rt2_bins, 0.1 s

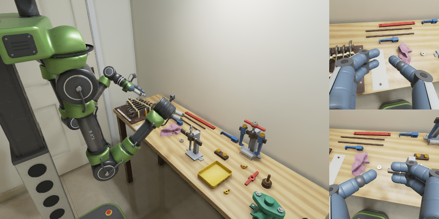R 539 -173 1111, 75 16 -64, 21 -98 0, 23, tips 0 -21 130, 12 19 130, -12 19 131. L 537 168 1112, 75 -16 -64, -21 -98 0, 16, tips 0 17 146, 12 -16 147, -12 -16 147. Base. Camera -54 -882 1679, 51 70 -50, 80 -60 -2

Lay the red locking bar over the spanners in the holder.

0 128 128 128 128 128 128 209 128 128 128 128 128 128 128 128 128 128 128 128 128 128 128 221 128 128 128 128 128 128 128 128 128 138 109 128
